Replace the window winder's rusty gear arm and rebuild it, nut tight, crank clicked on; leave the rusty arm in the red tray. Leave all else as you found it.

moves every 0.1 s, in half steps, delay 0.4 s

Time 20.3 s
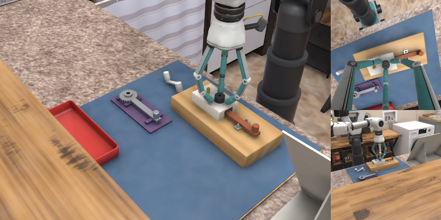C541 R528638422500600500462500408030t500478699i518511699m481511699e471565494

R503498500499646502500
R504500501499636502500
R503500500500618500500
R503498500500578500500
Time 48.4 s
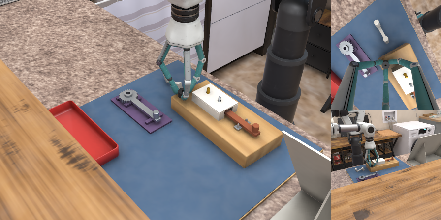C541 R507644435500600500592500461019t500484699i514508699m486508699e463560513

Rt500499500i501500500m499500500
R503496500t500499500i501501500m499501500
R503494500t500498500i501501500m498501500
R503488500t500498500i502501500m498501500
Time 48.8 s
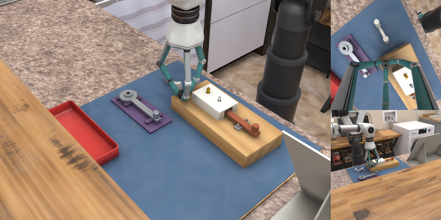C541 R507645434500600500593500462020t500483699i514508699m486508699e463560513

R503476500t500495500i506503500m495503500
R506464499500502500500t500489500i510506500m491506500
R521456493500518500500t500484500i513508500m487508500
R542454485500536500500t500483500i515509500m485509500
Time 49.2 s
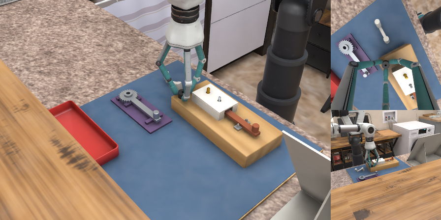C541 R507644434500600500593500463025t500481699i516509699m484509699e463559514

R567460476500560500500t500483500i515509500m485509500
R582468470500574500500t500488501i511507500m488506500e520494439
R578478472500570500500e519502446
R560484478500556500500e518504458
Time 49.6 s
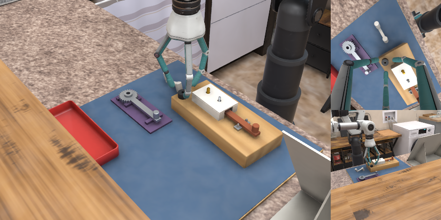C541 R510637433500600500588500452064t500461699i533519700m467519699e463557512

R535492487500534500500i501500500e510506477
R517496495
hold
hold
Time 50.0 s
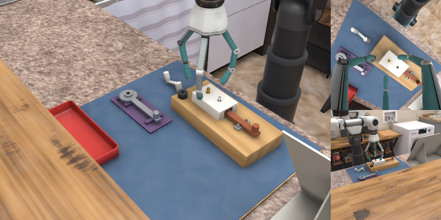C541 R521634429500600500566500425084t500451700i541524700m458524699e466556502

hold
R503512500
R503528500
R503546500
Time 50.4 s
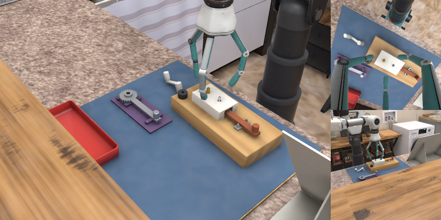C541 R523633429500600500560500420084t500451700i541524700m458524699e467557501

R503550500
R503540500
hold
hold
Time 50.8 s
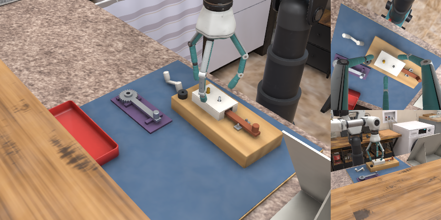C541 R523637428500600500560500420084t500451700i541524700m458524699e467559501

hold
R504498501
hold
Rt500505500i496498500m505498500
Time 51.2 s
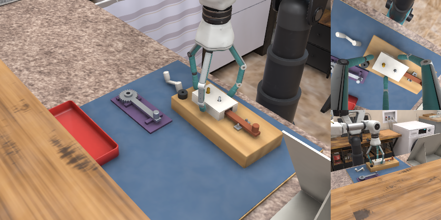C541 R523642428500600500560500420084t500451700i541524700m458524699e468562501

hold
Rt500505500i496497500
Rt500505500i496497500m504498500
Rt500505500i496497500m504497500
Rt500505500i495498500m504497500
Rt500506500i499500500m500500501
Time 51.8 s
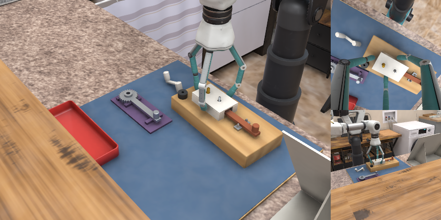C541 R523642429500600500560500420075t500456700i538522700m462522699e468562501

Rt500501500m500501500
Rt500505499i492496499m508496499
Rt500509498i485491497m515492497
Rt500514497i480488495m519489496
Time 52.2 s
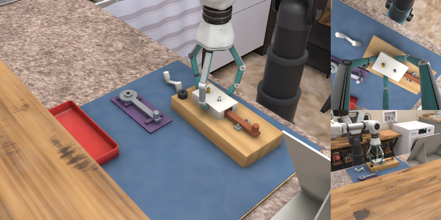C541 R523642429500600500560500420067t500462700i535520700m464520700e468562501

hold
R504490498i481491496m518491496
R504476498
R504462498m519492496
R504452498i481492496
R503448500
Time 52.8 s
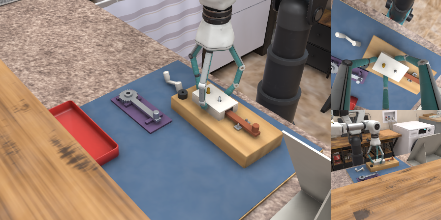C541 R523642429500600500560500420062t500465699i534518699m466519699e468562501

R503452500
R503462500
R503476500
Ri480491496m519494497
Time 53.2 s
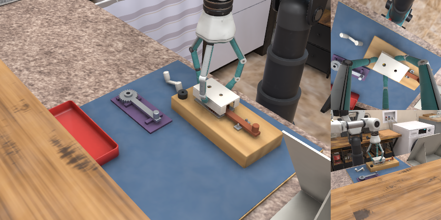C541 R523635428500600500560500420061t500466699i534518699m466518699e467559501

hold
R503498500
Rt500510498m520493496
R500498497
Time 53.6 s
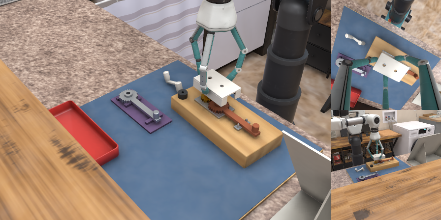C541 R523631428500600500560500420061t500466699i534518699m466519699e467556501

R491492483
R476492459t500509498i480492496m520493496
R455508424
R436534397500502500500e522508456
R426564384
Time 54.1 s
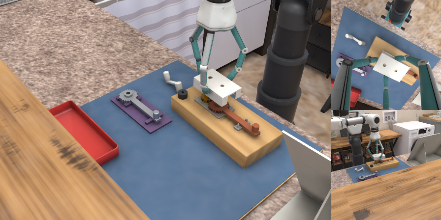C541 R522630427500600500560500420061t500467699i534519699m467520699e467556500

R425584385
R442590409
R461586436i479492495m521494495
R480566467
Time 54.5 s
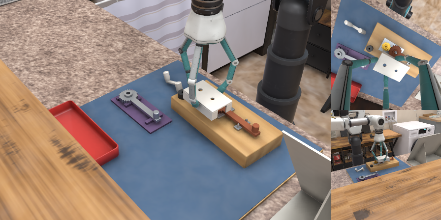C541 R513635413501600501560500420061t500467699i534519699m467520699e470557494

R493544487
Rt500508499i479493496m520493496
hold
R504500501
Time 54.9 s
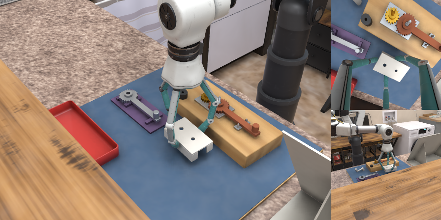C541 R504649400501600501559500420061t500467698i534519699m467520699e476564486

R504500501499500502500
hold
hold
R503498500
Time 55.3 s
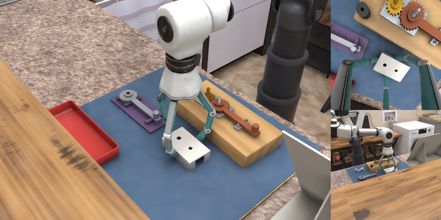C541 R504652400500600500560500420061t500467699i534519699m467520699e476566487

Rt500504499i489497498m510497498
R503498500500496500500t500499500i500500501m500500501
Ri501500500m499500500
R503496500t500498500i501501500m499501500
R503494500t500498500i501501500m499501500
R503492500t500497500i502501500m499502500
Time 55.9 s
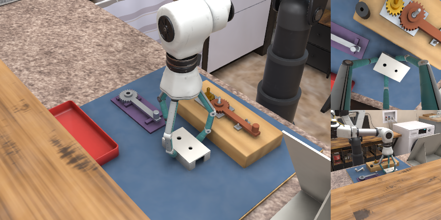C541 R504652400500600500560500420062t500467699i535520699m466521699e476566487

R503482500t500492500i504503500m496503500
R503468500m496502500
R513454503500516500500t500495501i501501500m498500500e494474498
R533442510500544500500i499499500m500499500
